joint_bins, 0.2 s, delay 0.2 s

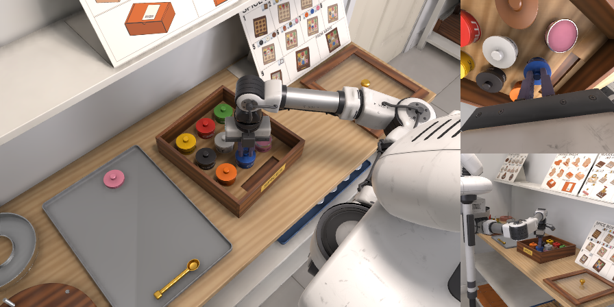R joints 84 95 -82 123 -81 94 -96, 610 -151 64, 0 1 -100, -71 -71 -1, 14. Torso joints 561. Base. Camera 205 351 967, 39 -42 -82, -73 -68 1

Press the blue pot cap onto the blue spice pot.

128 128 128 128 128 128 128 1 128 128 128 128
